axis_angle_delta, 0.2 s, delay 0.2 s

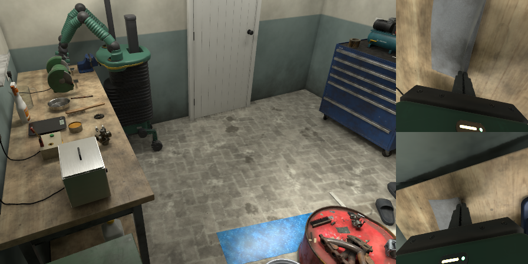R 520 -155 647, 27 5 -96, -96 -1 -27, 2. L 517 48 646, 26 15 -95, -96 -2 -27, 2. Base. Camera 348 2728 1621, -32 -77 -55, -92 39 0

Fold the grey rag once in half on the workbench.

right position: 0.2 0.0 0.0; gripper: 0.3
left position: 0.1 0.0 0.0; gripper: 0.3
base: 0.0 0.0 0.0
